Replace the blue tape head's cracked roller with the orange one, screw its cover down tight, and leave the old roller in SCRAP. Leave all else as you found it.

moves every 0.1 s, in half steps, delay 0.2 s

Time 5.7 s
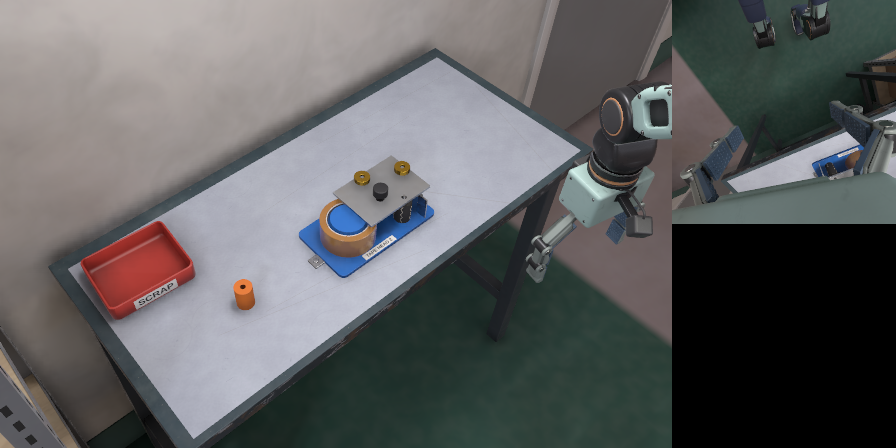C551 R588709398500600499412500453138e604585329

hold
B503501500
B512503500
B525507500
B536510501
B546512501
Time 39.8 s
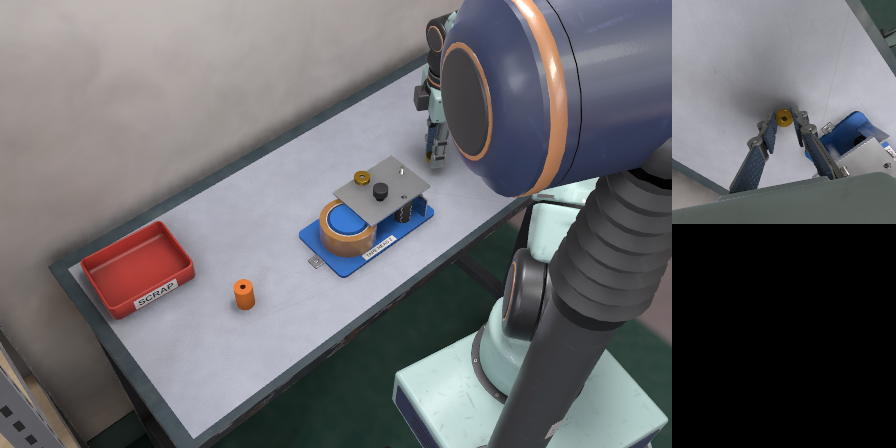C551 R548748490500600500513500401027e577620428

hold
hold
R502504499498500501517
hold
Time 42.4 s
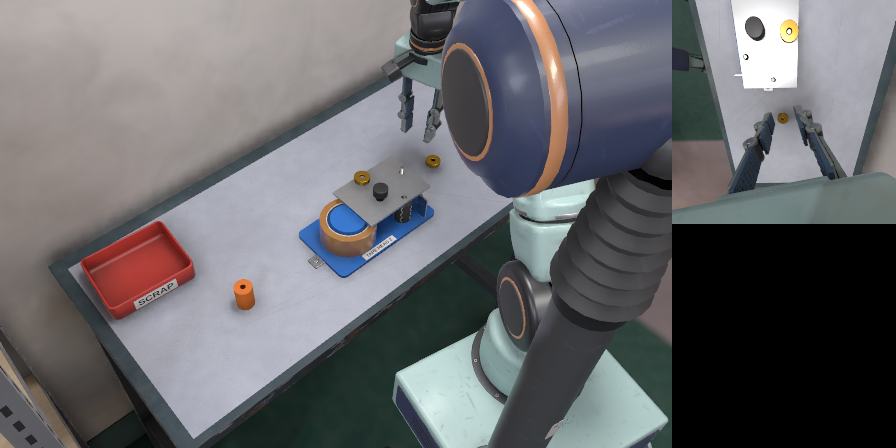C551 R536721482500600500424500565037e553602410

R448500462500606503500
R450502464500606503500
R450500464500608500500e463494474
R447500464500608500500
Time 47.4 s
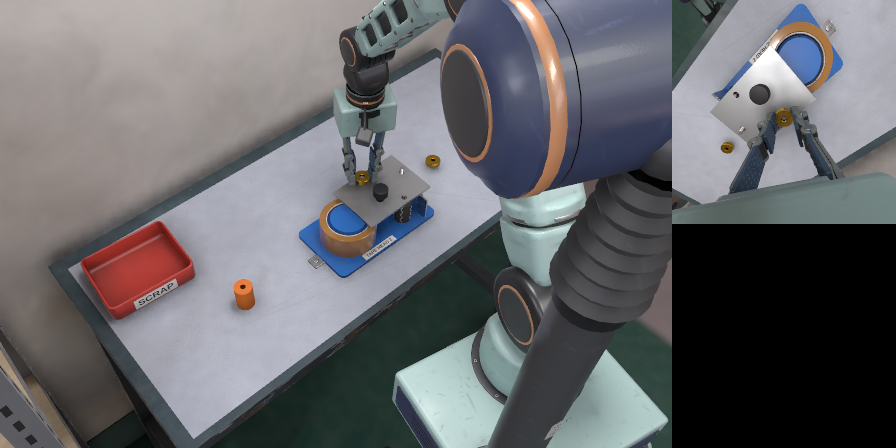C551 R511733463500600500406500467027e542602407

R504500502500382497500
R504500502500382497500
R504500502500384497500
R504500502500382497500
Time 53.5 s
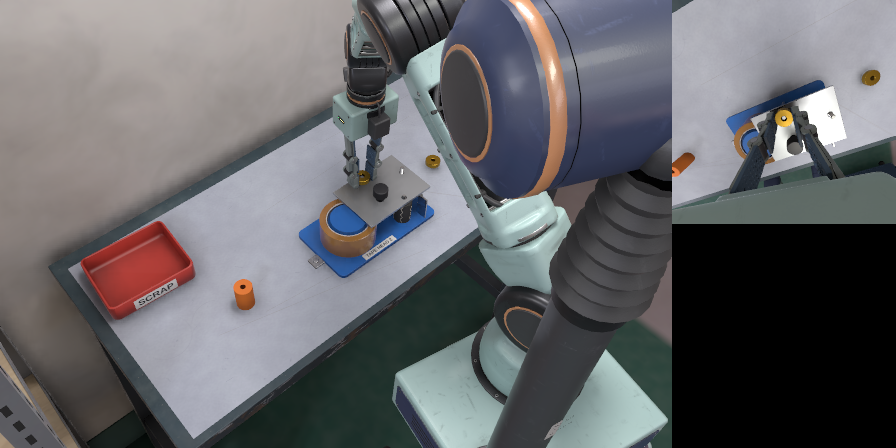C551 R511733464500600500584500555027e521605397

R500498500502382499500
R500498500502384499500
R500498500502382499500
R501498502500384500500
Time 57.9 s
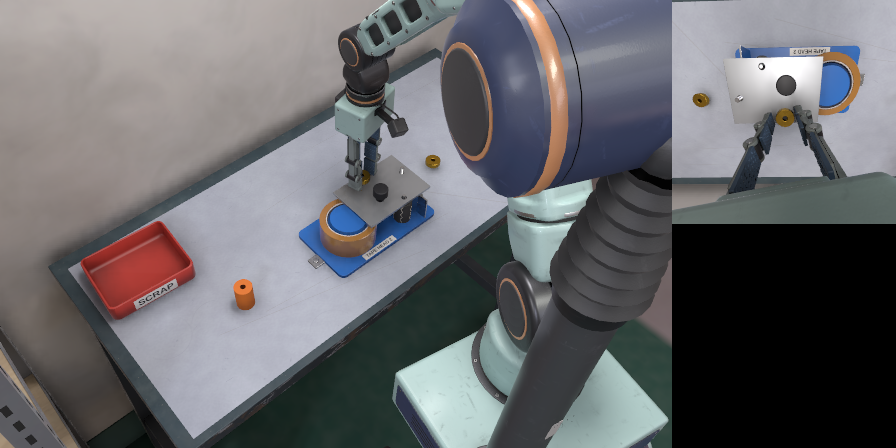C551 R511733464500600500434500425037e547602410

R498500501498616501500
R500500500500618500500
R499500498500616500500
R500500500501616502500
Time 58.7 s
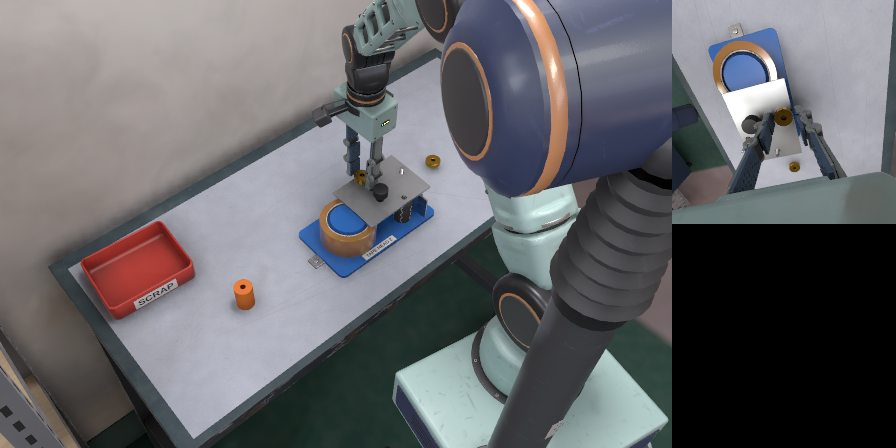C551 R511733464500600500442499582037e533602403

R500500500500620500500
R500500500500616500500
R499500498498620501500e470510486
R499500498498618501500
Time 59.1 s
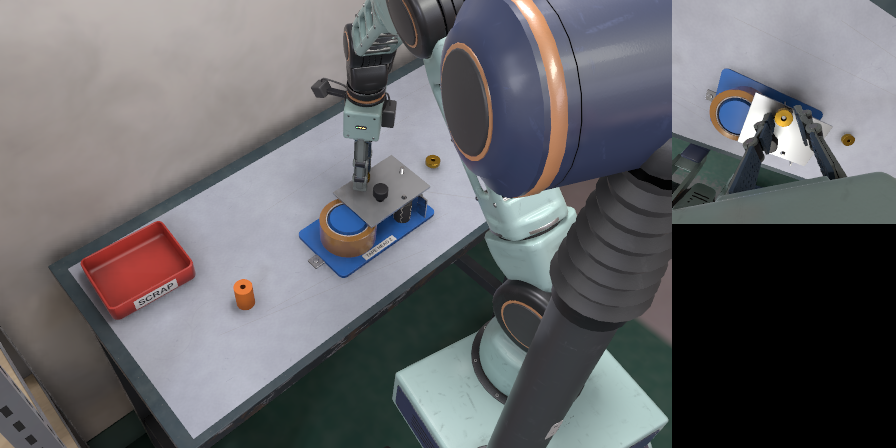C551 R511733464500600500527500596037e526603399

R500500500500610500500
R500500500499568498500
hold
R501500502500502500500
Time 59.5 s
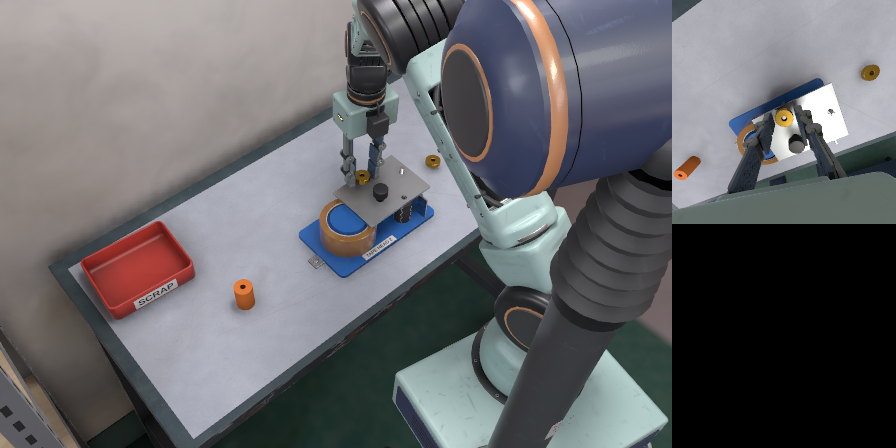C551 R511733464500600500591500541037e519606396

R500500500
R499500498500500500483
hold
R500500500
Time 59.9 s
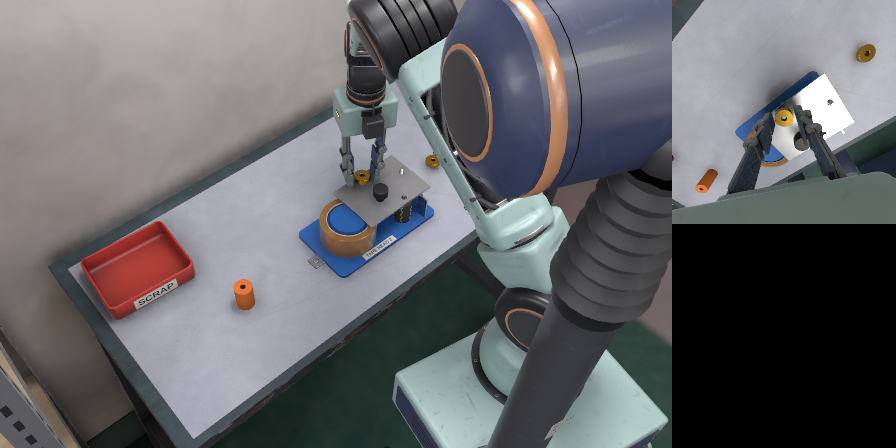C551 R511733464500600500595500531037e518606396

hold
hold
hold
R498500501500492500490
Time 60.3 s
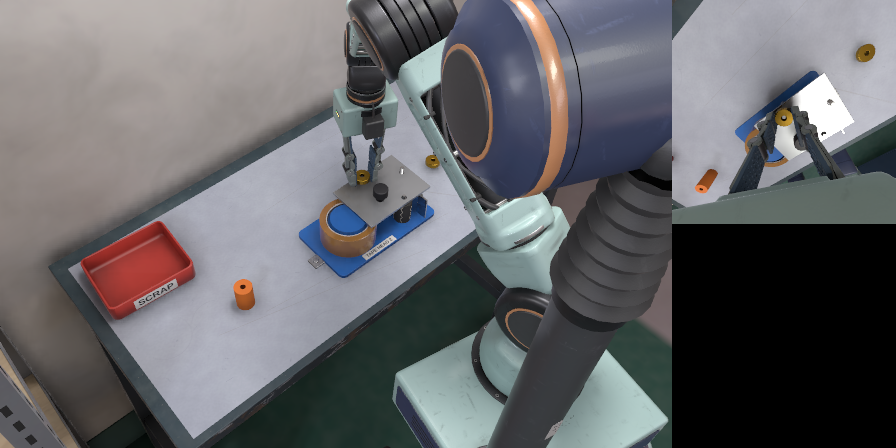C551 R511733464500600500595500531027e518606396

R498500501500450500500
R498500501500406500500
R498500501500386500500
R500500500503380500500
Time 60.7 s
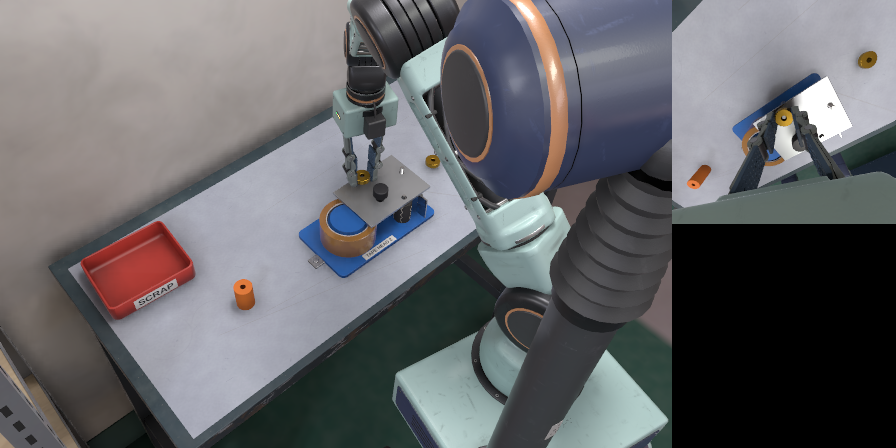C551 R511733464500600500589500545027e519606396

R500500500503380500500
R498500501502382499500
R498500501502384499500
R500500500500384500500
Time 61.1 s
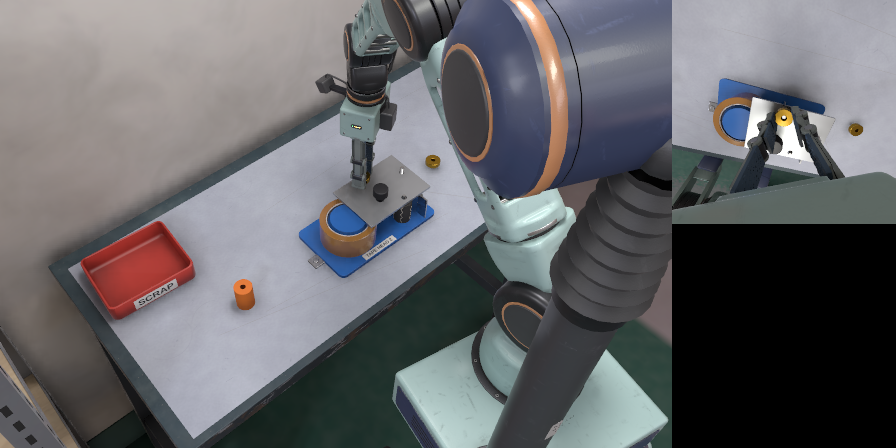C551 R511733463500600500521500598027e527603399

R500500500500382500500
R500500500500382500500e540494517
R501500502500384500500
R501500502500380500500
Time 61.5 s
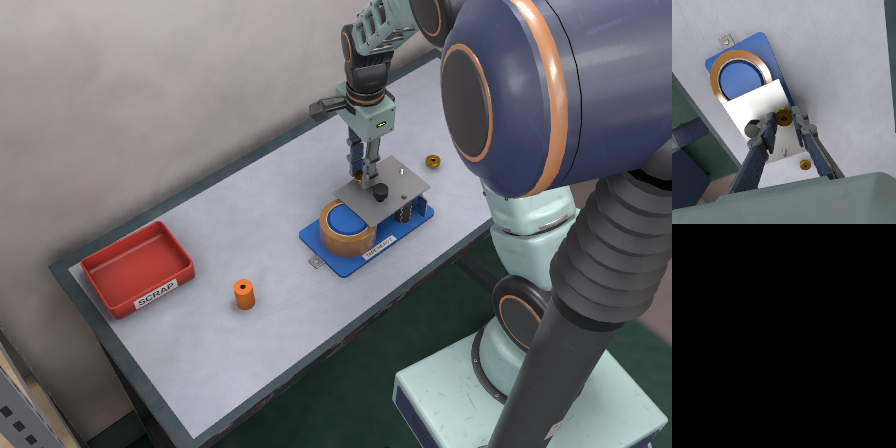C551 R511733464500600500437500578027e533602403

R501500502502384499500
R501500502502384499500
R501500502502382499500
R503500500500382497500
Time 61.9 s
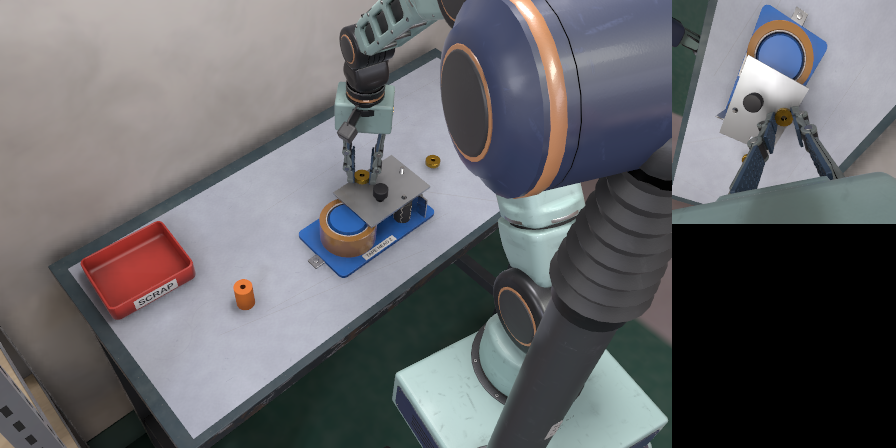C551 R511733463500600500401500511027e541602406

R503500500500384497500
R503502500500382497500
R503502500500380497500
R504502502500384497500e537510519
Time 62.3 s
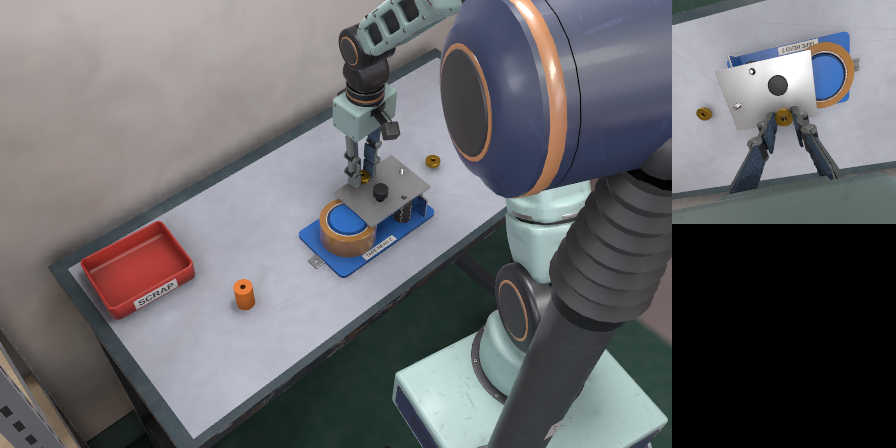C551 R511733463500600500429500430027e548602409

R504502502500382497500
R504502502500382497500
R504502502500384497500
R504502502500384497500
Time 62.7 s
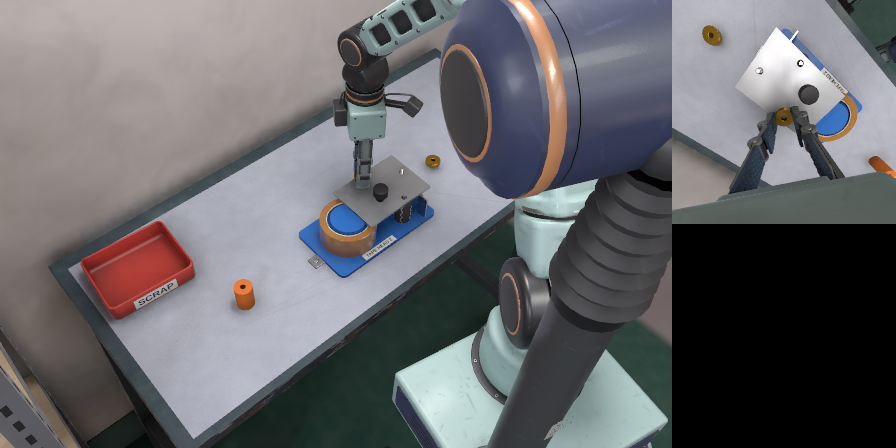C551 R511732463500600500511500401027e556604414

R504502502499382498500
R504504502499384498500
R504504502500396497500
R504504502500414497500
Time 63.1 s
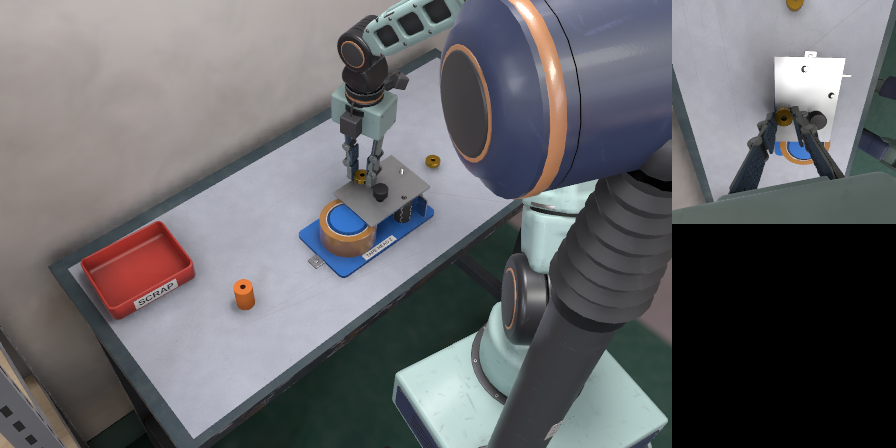C551 R511732463499600500589500455027e563607417

R504504502500434497500
R504504502500454497510
R504504502500474497500
hold
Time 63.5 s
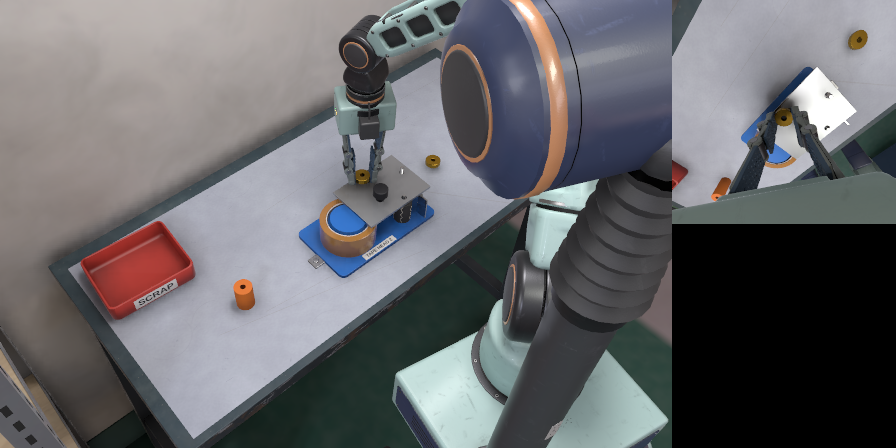C551 R511732463499600500598501520027e569610420

hold
hold
hold
R499500498499508498500
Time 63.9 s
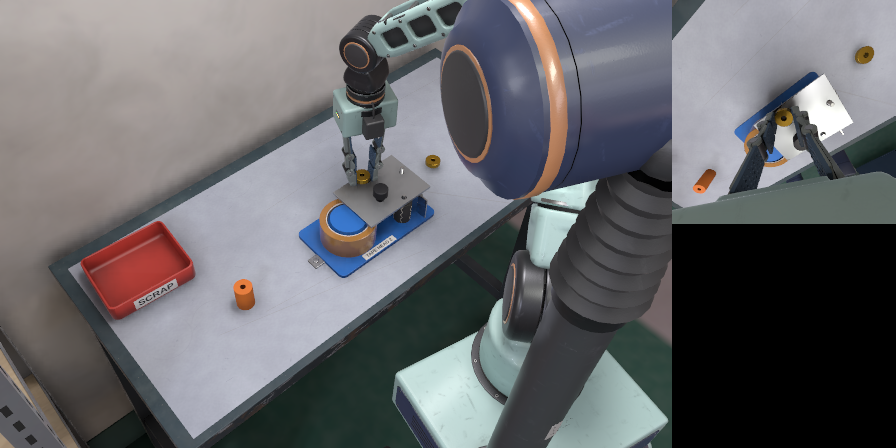C551 R511732464499600500595501532031e570611421

R500500500500550500500
R500500500501596502500
R499498498501614502500e470482483
R500498500500618500500
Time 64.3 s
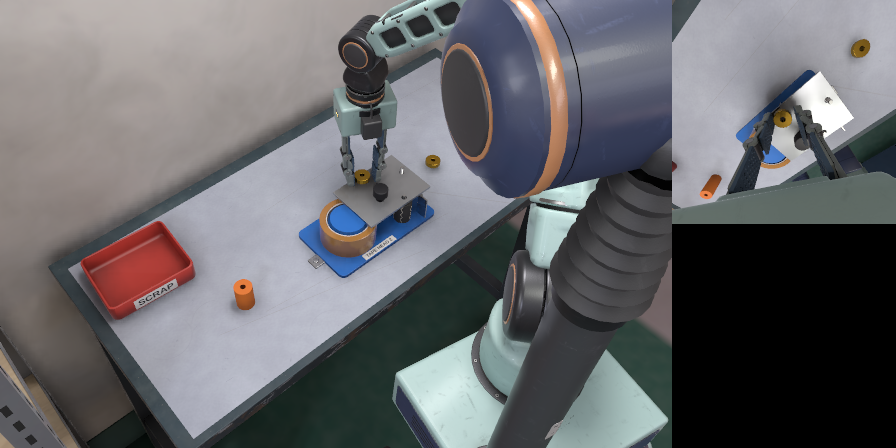C551 R511733464500600500599500516037e568610420

R500500500500618500500
R497500500501618502500
R499500498501620502500
R500498500501618502500
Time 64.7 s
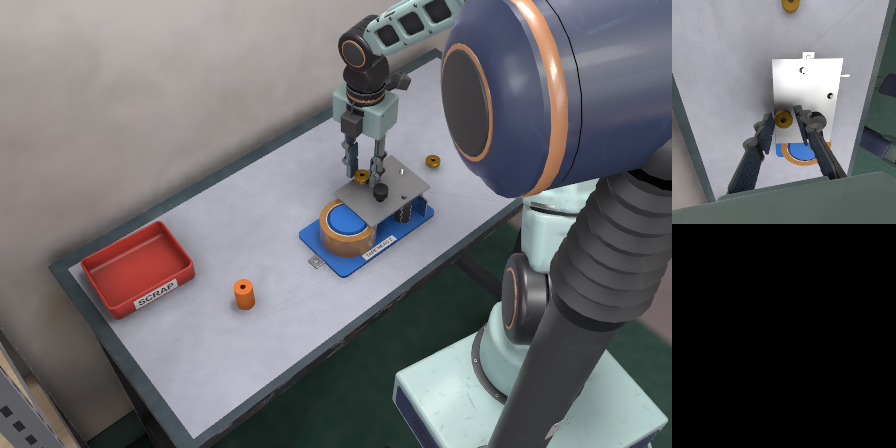C551 R511733464500600500582500443037e561606416

R500500500500618500500
R500500500500620500500
R500500500500618500500
R500498500501616502500
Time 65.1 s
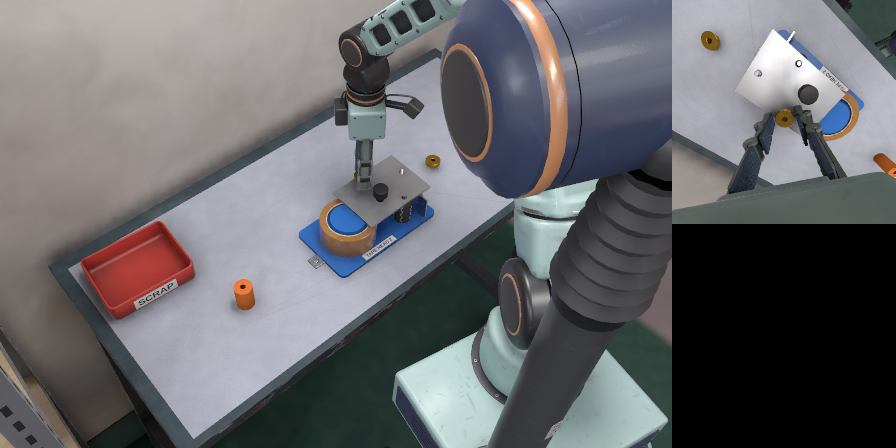C551 R511733464500600500495500400037e553603412

R498498501501618502500
R499500498500618500500
R500500500500616500500
R500500500501616502500
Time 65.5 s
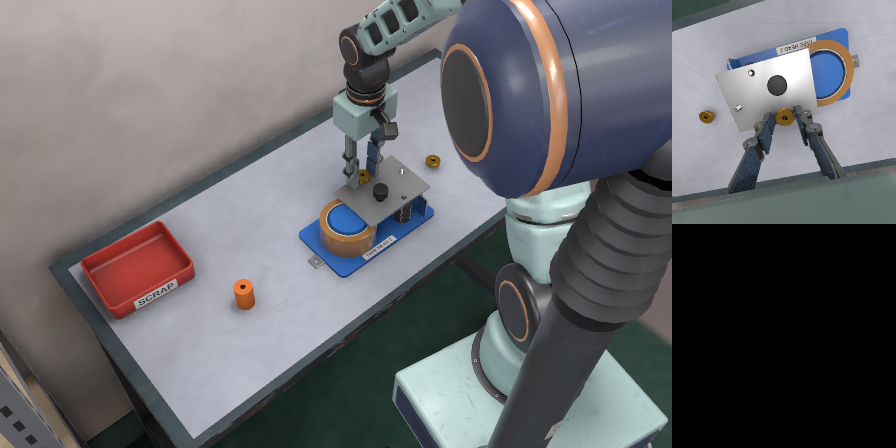C551 R511732464500600500418500442037e546602408

R500500500501620502500
R499500498498620501500
R499500498498616501500
R500500500500618500500
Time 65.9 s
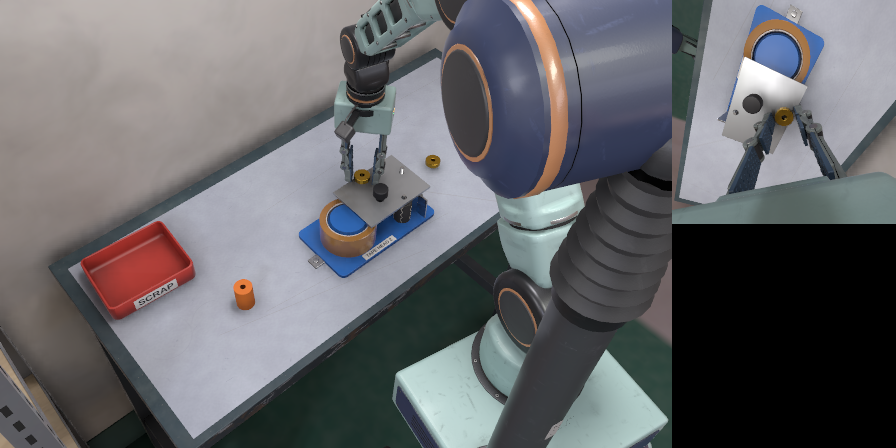C551 R511733464500600500404500528037e539601405

R500500500500618500500
R500500500500618500500
R500500500500620500500
R499500498500616500500
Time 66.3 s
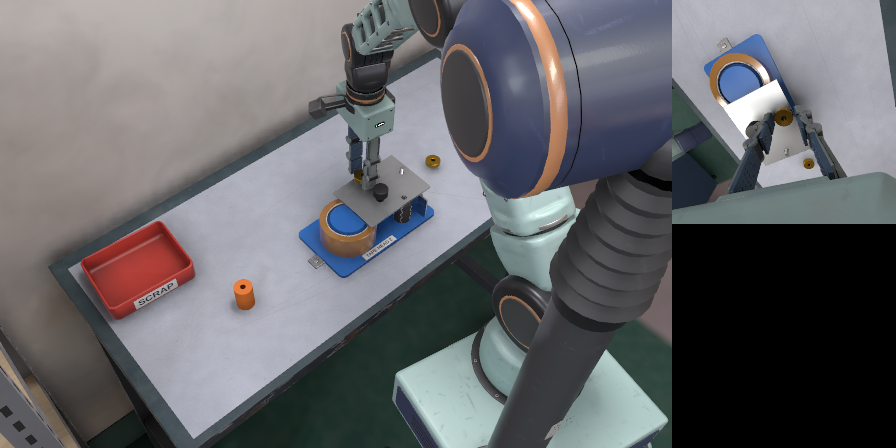C551 R511732464500600500461500592037e532602402

R499500498500616500500
R500502500500616500500e473508489
R500502500500616500500
R500500500498608501500
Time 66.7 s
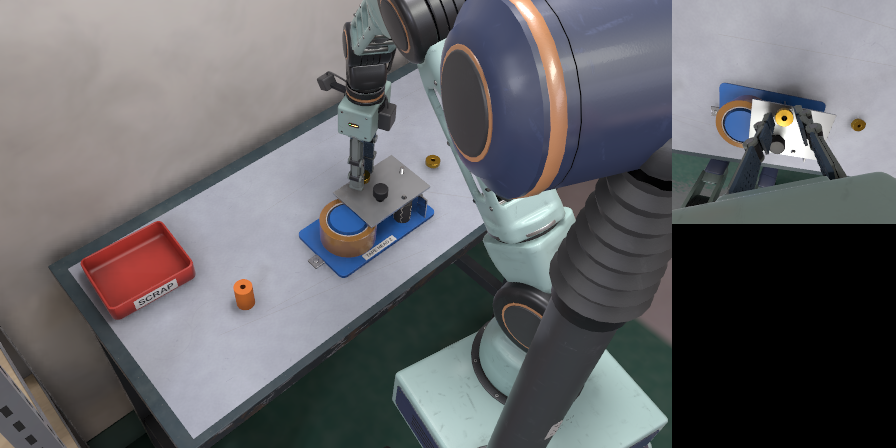C551 R511732463500600500549500587037e524604398

R499500498500566500500
R498500501500522500500
hold
hold
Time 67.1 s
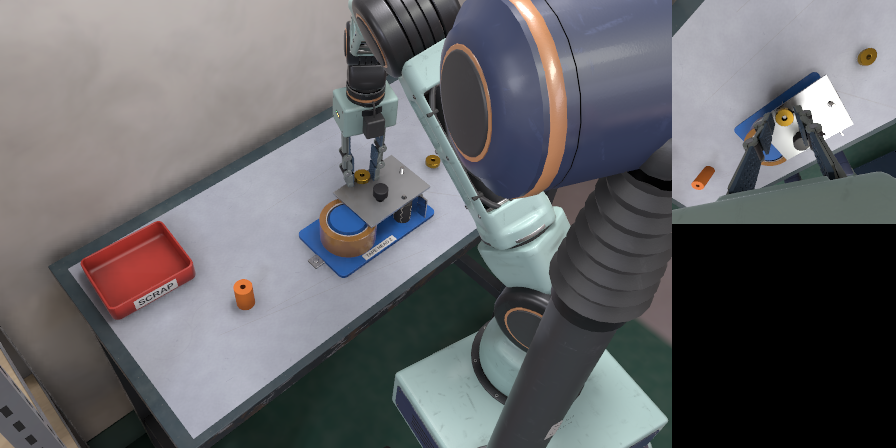C551 R511733463500600500595500532037e518606396

R500500500500500500483
hold
hold
hold
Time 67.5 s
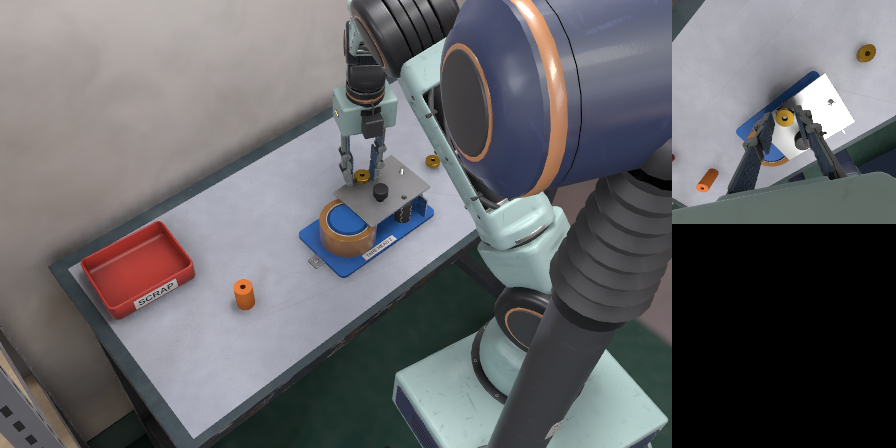C551 R511733464500600500595500531036e518606396

hold
hold
R499500498500492500500
R499500498500452500490
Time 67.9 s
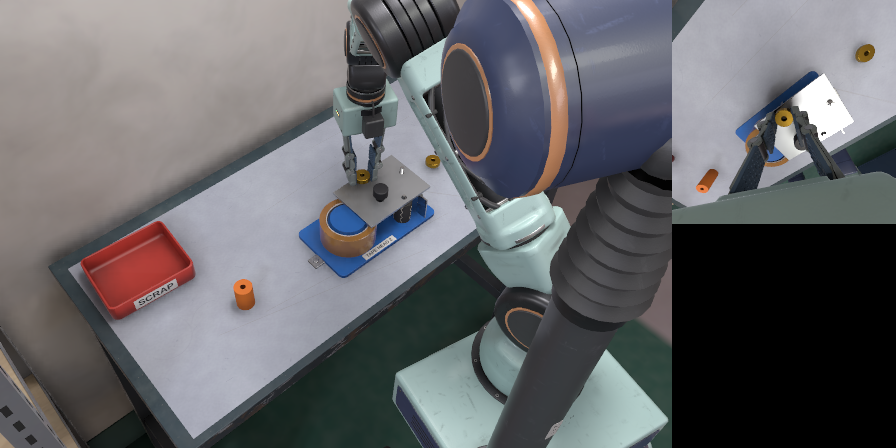C551 R511733464500600500595500531027e518606396

R499500498500410500500
R499500498502390499500
R499500498502388499500
R500500500500390500500
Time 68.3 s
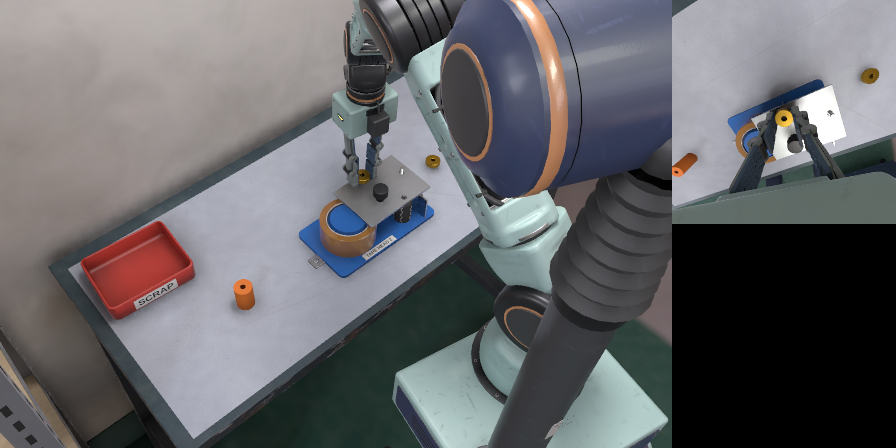C551 R511733464500600500585500553027e521605397

R500500500500390500500
R500500500500390500500
R500500500500388500500
R500500500500390500500
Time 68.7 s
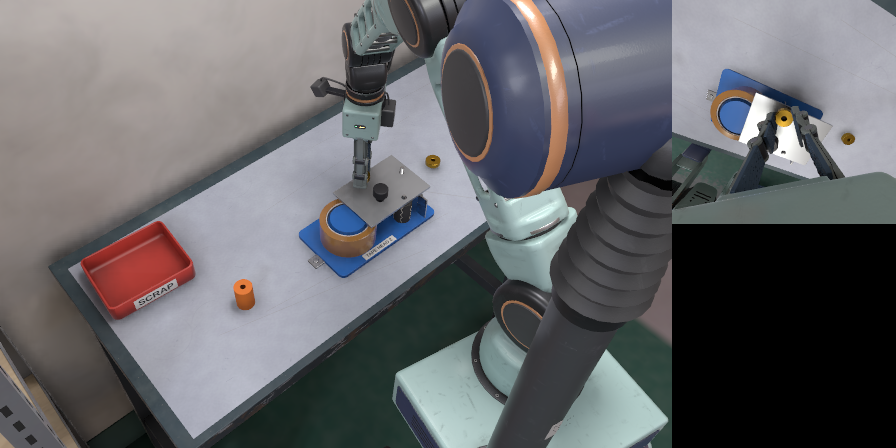C551 R511733464500600500517500599027e528603400

R501500502502390499500
R501500502502388499500
R501500502500388500500
R501500502500390500500
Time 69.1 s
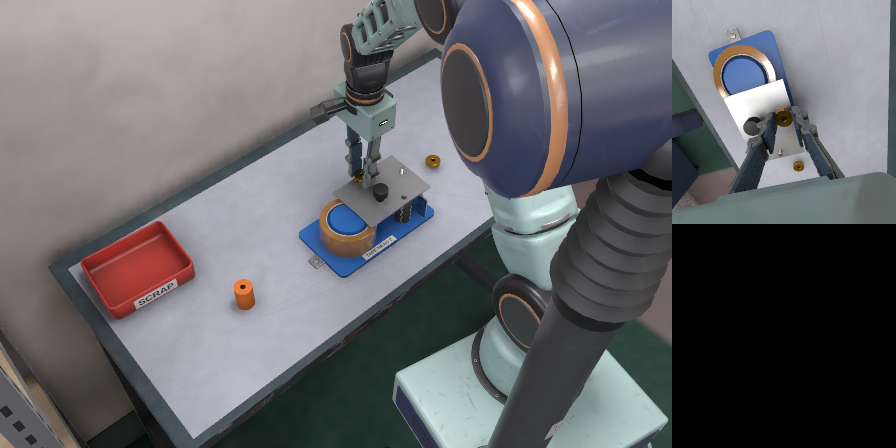C551 R511733463500600500430500571027e535602403

R501500502500388500500
R501500502500390500500
R501500502502392499500e534502516
R501500502502390499500
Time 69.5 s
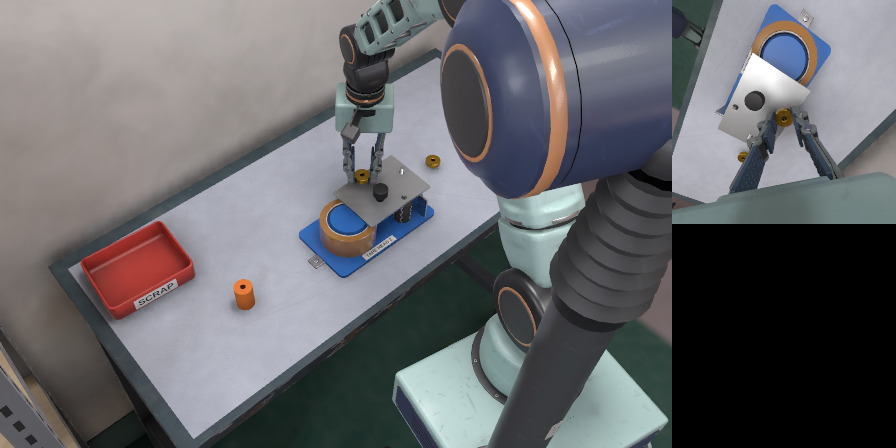C551 R511732463500600500400500493027e541601406

R501500502500388497500
R501500502500390497500
R501502502500388497500
R501502502500388497500
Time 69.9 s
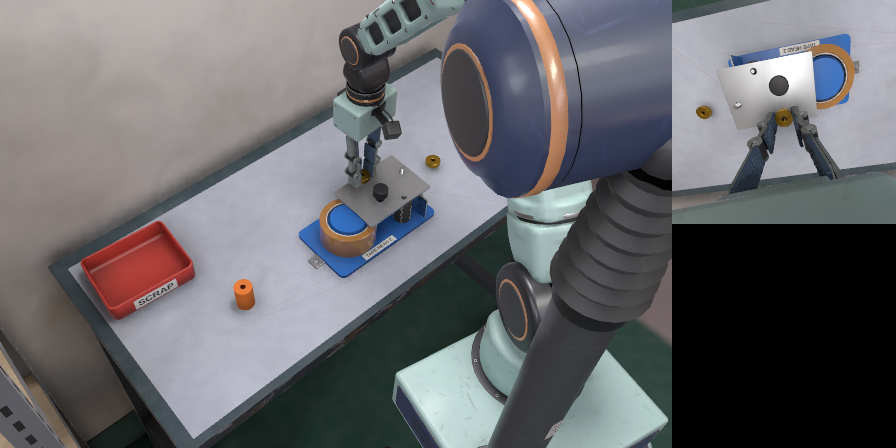C551 R511732463500600500438500421027e549602410

R501502502500386497500
R503502500500388500500
R503502500500390500500
R503502500500388497500
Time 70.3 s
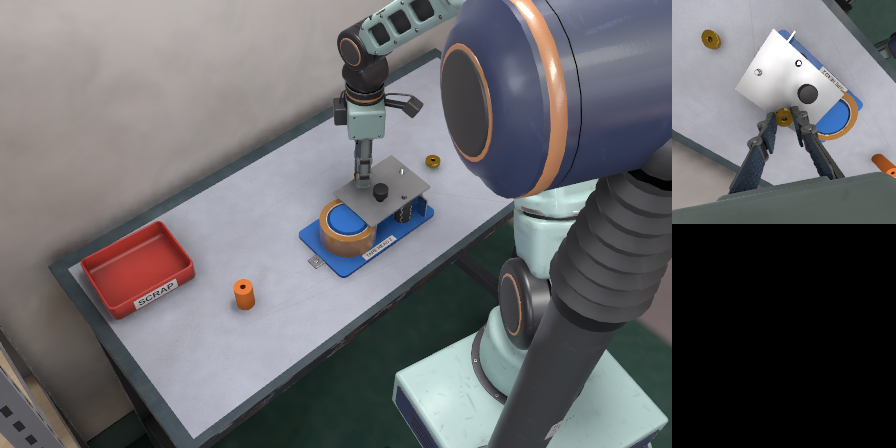C551 R511732463500600500508500400027e555604413

R503502500499388498500e538518521
R503502500499390498500
R503500500499388498500
R503500500499386498500
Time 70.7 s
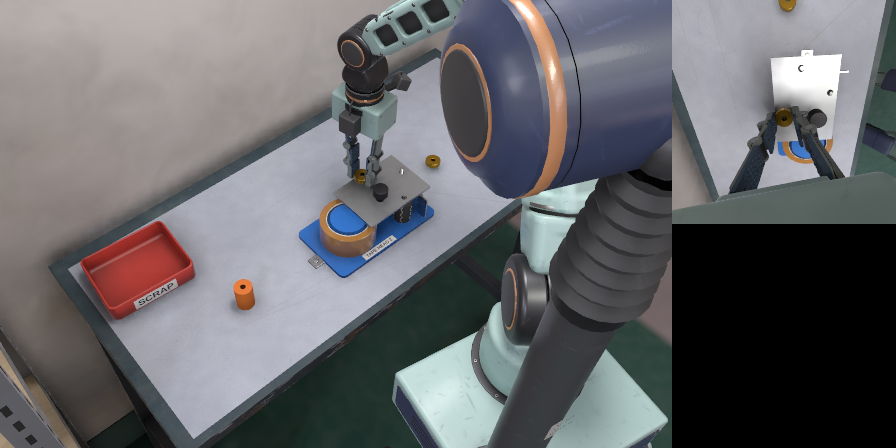C551 R511732463500600500586500449027e562607417

R503498500499390496500
R503498500499390496500
R503496500499398498500
R503498500499436498500
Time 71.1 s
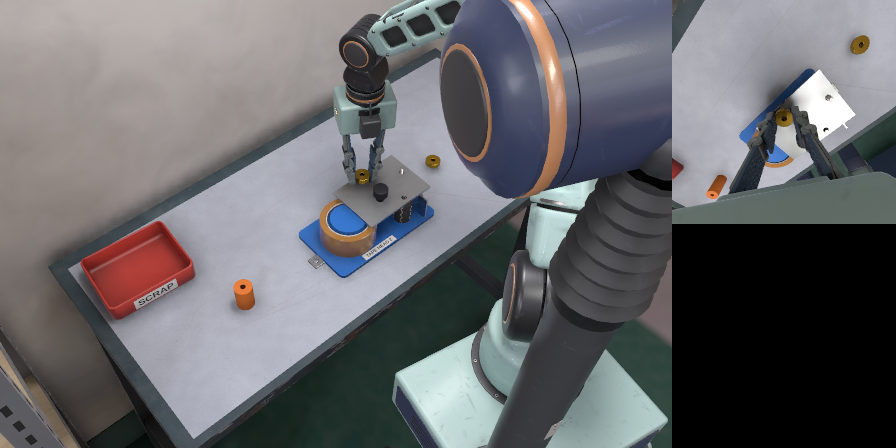C551 R511732463499600500598501520027e570611421

R504500499499476498500
hold
hold
R503480500
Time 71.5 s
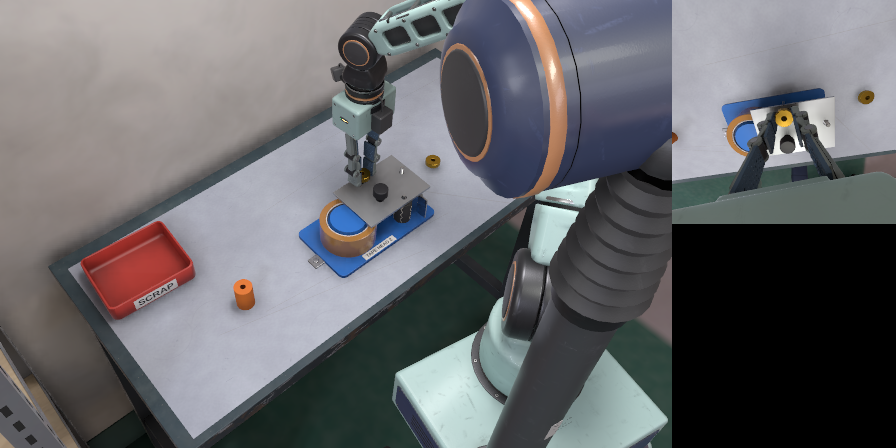C551 R511731464500600500569500573027e574614423

R505460506502506499500
R515456534502522499500
R522464565500538500500
R529482592500544500500e502528524
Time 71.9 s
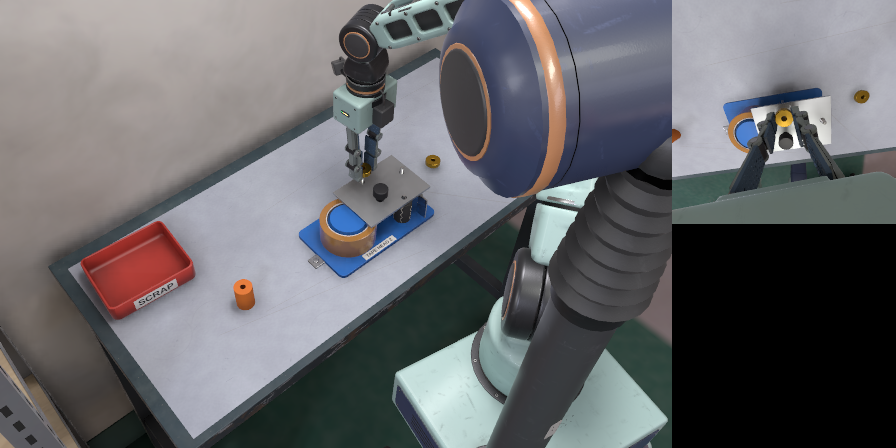C551 R511727464500600500570500572027e575612421

R533498603500544500500
R533518603500548500500
R530538597503552500500
R523570575504554499500
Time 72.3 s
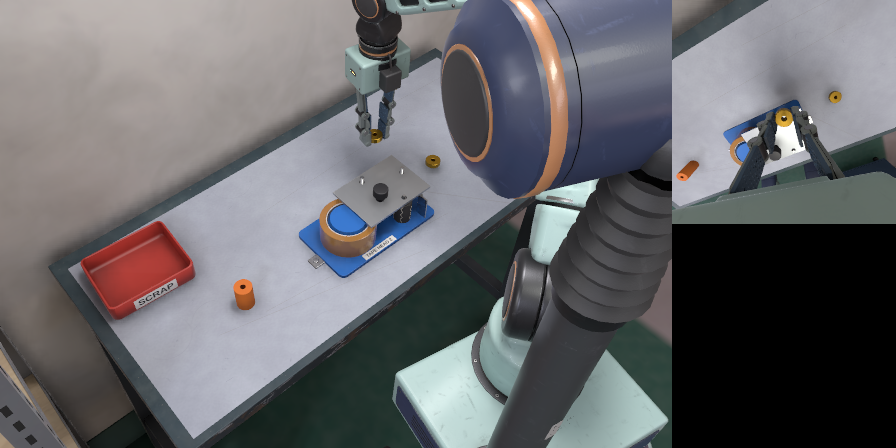C551 R516722480500600500586500551027e575617426

R513594547503552500500
R504596520503544500500
R501584504503534500500
R499558498503520500500
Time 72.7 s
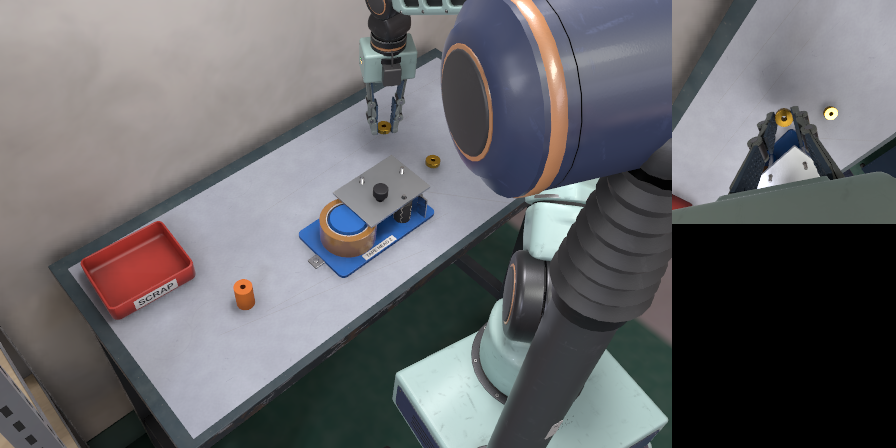C551 R522736499500600499600500509027e571630435

R499532498
R502514499
hold
hold
